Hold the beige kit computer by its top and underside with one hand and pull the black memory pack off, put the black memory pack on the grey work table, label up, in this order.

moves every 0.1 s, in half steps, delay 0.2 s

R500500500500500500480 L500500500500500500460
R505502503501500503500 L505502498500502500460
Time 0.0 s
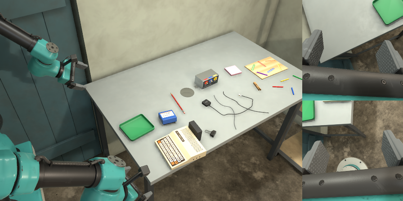C543 R486702366544567560566521428094 L424696495574560530502543410094

R511506509504500505500 L515504497497504501460
R521512516507500508500 L531510494493508501460
R533516523510500515500 L546514491490510501460
R546524532516500520500 L564520487486514504460
R557528541519500524500 L577524485485518503460
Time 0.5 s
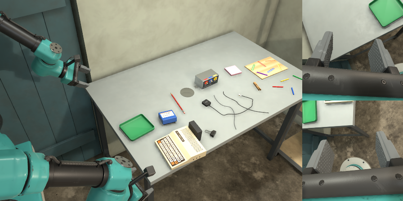C543 R490705369539567563564530429074 L431698493575562524497539408055

R567532548522500526500 L589526483482522504500
R571532548524500527500 L593526480482524504500
R575534550524500527500 L595526481483522502500
R576536553526500528500 L596526480483522502500
R576536553527500526500 L595526481483522502500
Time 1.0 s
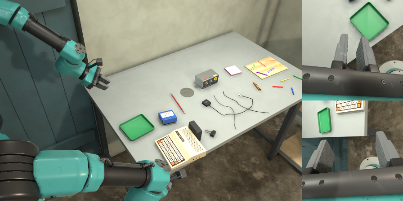C543 R509713382523560576553558438074 L454706489575566499478523405015

R580536553527498526500 L597526481483522502500
R579534555526496523500 L595524481484522500500
R579534555527496522500 L595526481486522501500
R578534554526496519500 L594526483486522501500
R580536553524496518500 L596526482487520499500
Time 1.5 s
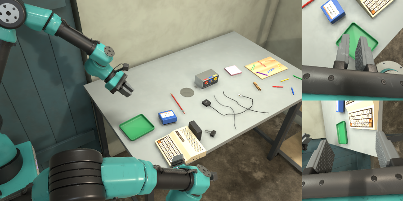C543 R530723397508544589537582456074 L480714484571566474459509409015

R574538552525494516500 L594526483490518497500
R565546547525492516500 L596528482493516496500
R551554544523492520500 L591530484495512497500
R537564541522490521500 L587536484497508496500
R520570534521490523500 L575544484497506496500
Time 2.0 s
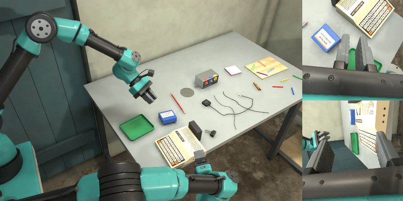C543 R548735411495523597523595478074 L506722479565562457444501417015

R507580529520488525500 L566554484
R498574524518488521500 L549552486
R497566519514490517500 L535550487500500500500
R496548511510494515500 L522540489499500502500
R496534507506496510500 L513530493499500502500
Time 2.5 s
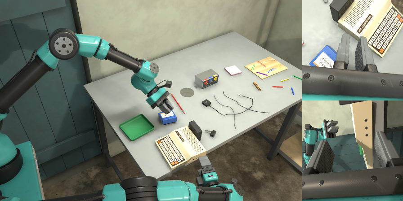C543 R550754419481504598505600496074 L521735475565561454442501419015

R499518506504498505500 L506516497
L503508499
hold
hold
L500500500
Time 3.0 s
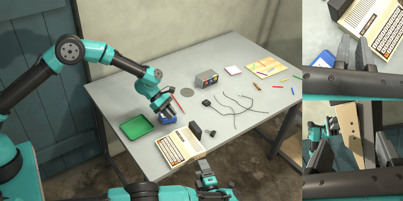C543 R550759420480500598500600500074 L523740474564561454442500419015

R498500504 L501506498
R497500510 L504516497
R497498519 L509528496
R495496525 L512538495
R495496529 L514546492
R494496528 L516544488
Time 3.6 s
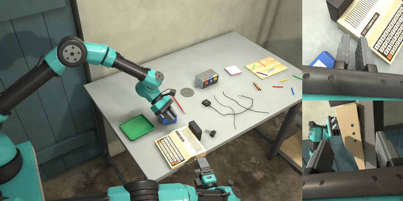C543 R549758423480500598500600500074 L525745473564561454442500419015

R494496524 L514534483
R497498519 L513522480
R499500513 L514512475
R499500511 L514504471
R498498508 L514502467
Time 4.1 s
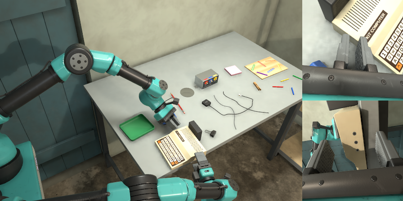C543 R547758430479500598500600500074 L529753468564561454442500419014

R499500506500498500488 L517504466
R500500504 L515504469
R498500504500500500500 L512504475
L507504479
R500500500 L505504487
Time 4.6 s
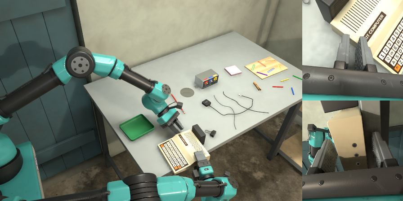C543 R547757431479500598500600500062 L532753461564561454442500419014

L502504492
hold
hold
R500502500500500500460 L501500498
R500500500500500500460 L499496502499500502500
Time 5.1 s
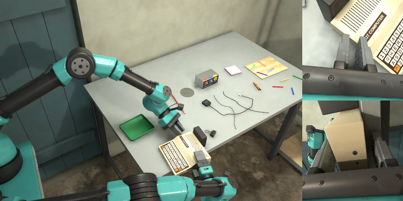C543 R547757431479500598500600500062 L532753460564561454442500419014

R500500500500500500460 L497490505498498504500
R500500500500500500460 L495484513496496503500
R500500500500500500461 L492476518496494503500
L490472522496492503540
R500496500 L490468522495492504540
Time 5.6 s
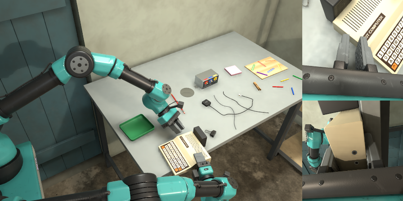C543 R547758431479500598500600500038 L531750462564562454444497417015

R500490500 L490468522495492504540
R500480500 L489468519494494503540
R500470500503500499500 L489468519494494503540
R499460502503500495500 L488466518495494504540
R498452504503500490500 L486464517495494504538
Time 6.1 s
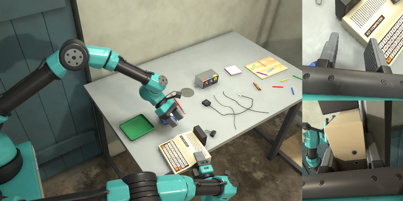C543 R547754431479501598501600499038 L529741468565562456450491414056

R497442505502500483500 L487464516495492504500
R495440504503500479500 L490466515495492504500
R494434506504498472500 L488464514495494504500
R493434508504498468500 L487466516495494504500
R491434509503500465500 L487464516495494502500
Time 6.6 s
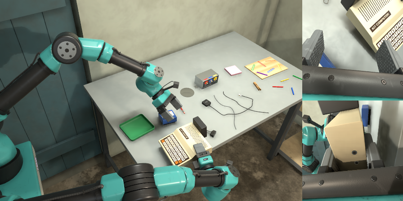C543 R546739432479504598519598500038 L525731473565562457456485411094

R491436509504500463500 L486464513495494502500
R490440510504500463500 L486464513495494504500
R491442511501500464500 L486464513495494504500
R491446513501500464500 L488464514496492503500
R488448514504498463500 L488464514496492503500
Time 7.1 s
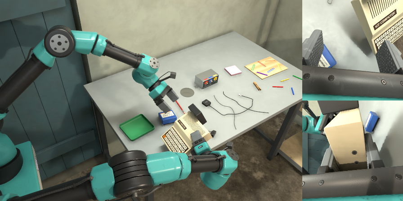C543 R544723435482510598552585501038 L521721476566562458462479410094

R488454514504498463500 L488464514495494502500
R487458516502500462500 L485464515495494502500
R487462516502500462500 L487464516496492503500
R486466513504500463500 L488464514496492503500
R487472516504498463500 L488464514495494502500
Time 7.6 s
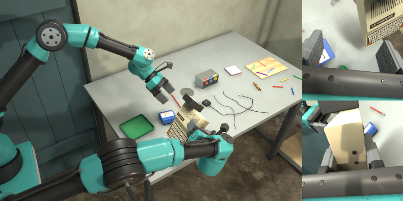C543 R540711439486515598579561502038 L518711481568562460469475408094

R486476517501498464500 L488464514495494502500
R486482517501500464500 L487464516496492503500
R484484516504500463500 L486464513495492504500
R485488519504500463500 L484466512495494502500
R485490519502500462500 L482466513495494502500
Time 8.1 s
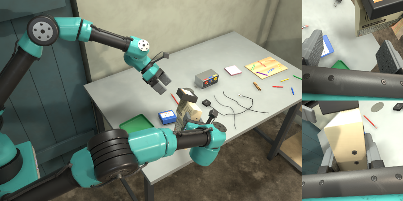C543 R536706443491518598595530503038 L514702484569562462476470408094

R483494518502498462500 L482470513496494503500
R483496518504498463500 L483470511497494501500
R482502520504500463500 L484476509497496501500
R483504518502500462500 L484482507497496501500
R483506518501500464500 L488488505499498502500
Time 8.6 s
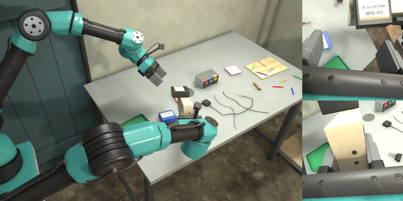C543 R532705449498519598600494504038 L509693488571561464481466408094

R484508521501500464500 L492490502
R481512522502498462500
R483512518503498465500
R487512516504500472500
R489508512504500477500
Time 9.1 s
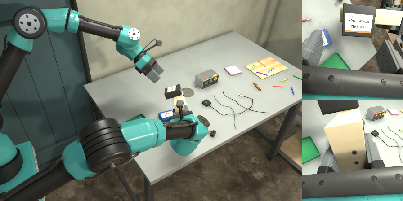C543 R527708454504518598592460504038 L508691488570561464483466408094

R491506509502500483500
R494502506501500489500
hold
hold
R500498500503500499500
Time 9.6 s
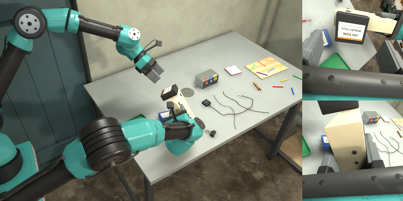C543 R525710456506517598585447504038 L508691488570561464483466408094

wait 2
L504504497
L509510496
L518516492500498500500
L526522487498498499500
L530528482
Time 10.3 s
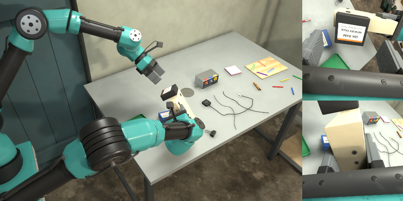C543 R525710456506517598585447504038 L510693487571561464483466408094

L532532483
L532530483501498498500
L527528485
L521526487
L517524489
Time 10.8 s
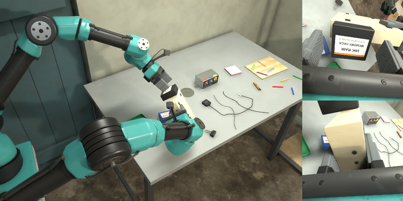C543 R525710456506517598585447504038 L518701483571561465484466408094

L515520490
L511516492498500499460
L507510495500500500460
L504506497500500500460
L502504496
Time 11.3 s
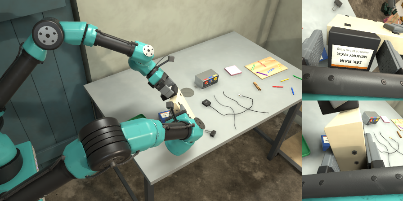C543 R525710456506517598585447504038 L522706480572560465484465408094

hold
hold
L500498500500500500460
L500498500500500500460
L500500500500500500460
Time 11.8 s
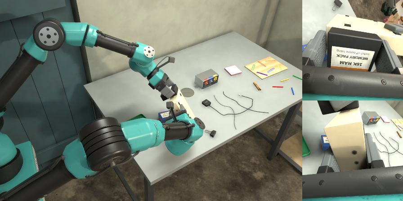C543 R525710456506517598585448504038 L522707480572560465484465408075

L500500500500500500490
L500500500500500500490
L500500500500500500490
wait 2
L499498502
L496496503497502501500
L494492506496502500500
R501500498501500498500 L493488508494504499500
L491484509494504499500
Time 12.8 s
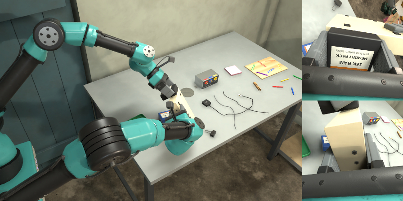C543 R525709457506517598585447504038 L522707480571560464483465408075

L491484509494502499500
L492486507500500500500
L493486508504496500500
L494486506510494499500
L493488508510492499500
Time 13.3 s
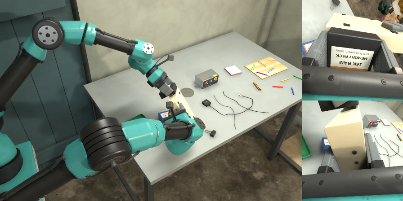C543 R524709457504515599585447504037 L520705481571560463483464408075

L493490508512492500500
L493488508512492500500
L493488508
L494488511501498498500
L492486514496500498500
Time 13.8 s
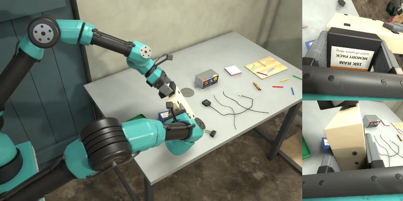C543 R524709457504514599585447504038 L519704481572563470487470405075

L491484513492504498500
L492484514492504498500
L494490511494502499500
L499496502
hold
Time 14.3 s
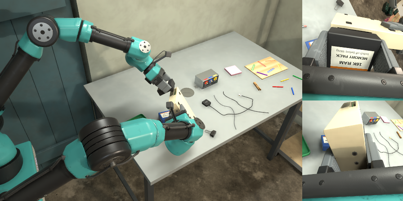C543 R525710456506517598585447504038 L518701483572560465484465407075

L500498500
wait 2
L496496503
L492494507502500501500
R504496497501500503500 L487496520505500503500
R506494494501500510500 L480502532508500507500
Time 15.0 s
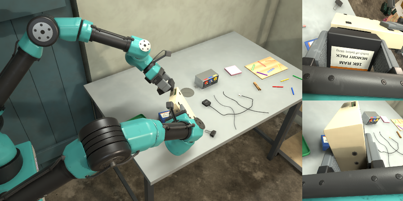C543 R525710456506517598585447504038 L518700483572560465484465408075

R508490490502500517500 L473512549513500514500
R512488486501500523500 L469524565517500519500
R517486482500500530500 L468538574521500521500
R518484480500500534500 L468550574522498521500
R518484480500502537500 L471562569522498519500
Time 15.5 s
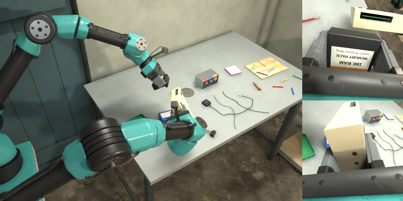C543 R527708454503518598592461504038 L511704496564571472487474404075

R518486480502502538500 L475572562520500518500
R518490480500500537500 L478582552516500516500
R516494479500500537500 L481588547516500513500
R515496481500502537500 L482592545514498512500
R517500482500502537500 L481590542514498512500
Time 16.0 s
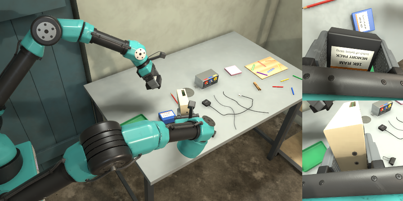C543 R532705448497519598600495504038 L504723513551585486491489401075

R517502482500500537500 L484586537512500511500
R515506481500500537500 L488580530510500508500
R514508483500500537500 L491574520506500506500
R514512483500500537500 L494566511503500504500
R516516484500502537500 L498552504
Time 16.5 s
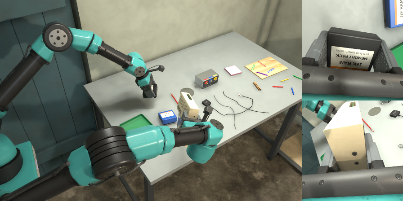C543 R536706443491518598595531503038 L499746523543590495491499400075

R515518485500502537500 L499542502
R513524484502500538500 L500530500
R513528484502500538500 L500520500
R513532484500502537500 L500510500
R512540486500502537500 L500506500
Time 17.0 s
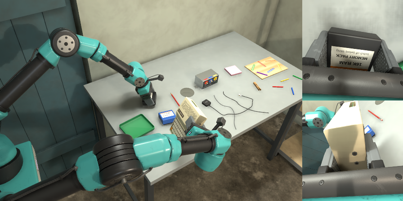C543 R540711439485514598578562503038 L499758524542591496491499400075

R512544486500500537500 L500502500
R511548488499500538500 L500502500500500500520
R509552487499500538500
R511556488499502538500
R510556490500502537500
